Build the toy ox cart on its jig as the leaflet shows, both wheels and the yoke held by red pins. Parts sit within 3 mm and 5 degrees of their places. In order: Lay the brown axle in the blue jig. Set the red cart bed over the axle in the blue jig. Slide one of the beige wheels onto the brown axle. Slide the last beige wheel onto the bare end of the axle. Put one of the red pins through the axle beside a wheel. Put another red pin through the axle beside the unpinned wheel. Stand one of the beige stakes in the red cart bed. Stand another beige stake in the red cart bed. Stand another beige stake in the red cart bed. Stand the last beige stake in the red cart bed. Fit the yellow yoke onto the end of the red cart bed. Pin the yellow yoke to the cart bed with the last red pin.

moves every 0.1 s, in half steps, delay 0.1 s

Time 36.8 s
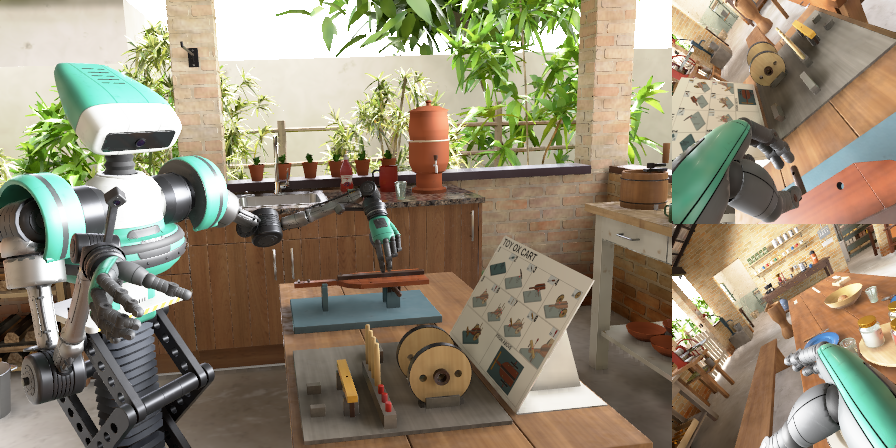C511 R438564443589535471472492404096t515488623i521606624m504606625r487607622l472604602e361620510 L530609647519598502486501599027t515474624i524432626m506432625r490460566l479460559e443587677

L512496382503500471500
L510496382503500471500
L511496384503502472500
L510496382502502475500
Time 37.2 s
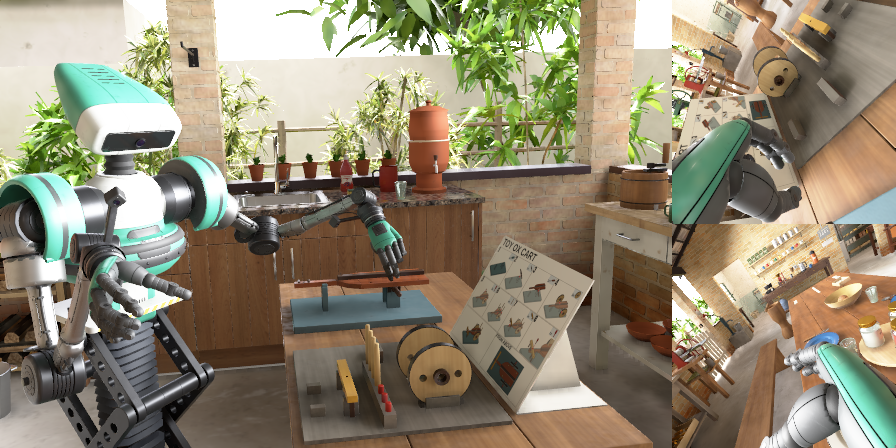C511 R438564443589535471472492404096t515488623i521606624m504606625r487607622l472604602e361620510 L533608623537593505486500599027t515474624i524432626m506432625r490460566l479460559e443591674

L513496383501502478500
L513496383502500480500
L515494383501500482500
L513494383502500484500
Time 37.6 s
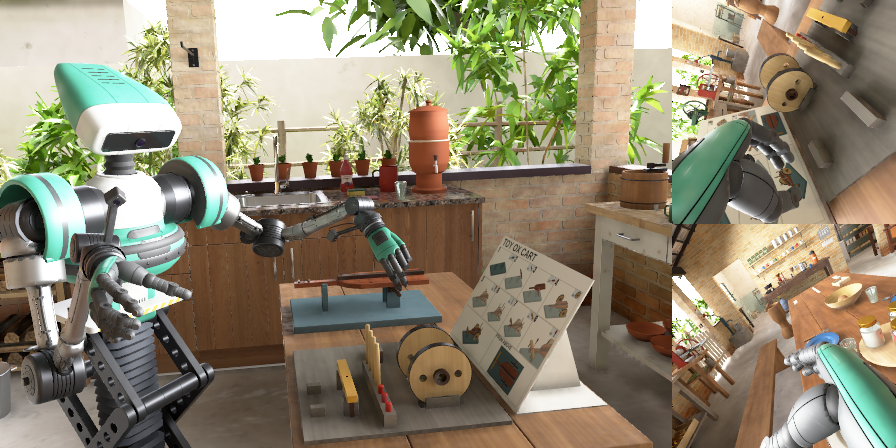C511 R438564443589535471472492404096t515488623i521606624m504606625r487607622l472604602e361620510 L536607600549587507486500599027t515474624i524432626m506432625r490460566l479460559e449591669

L513494383501502487500
L515494383502502488500
L515494383500500491500
L517494384
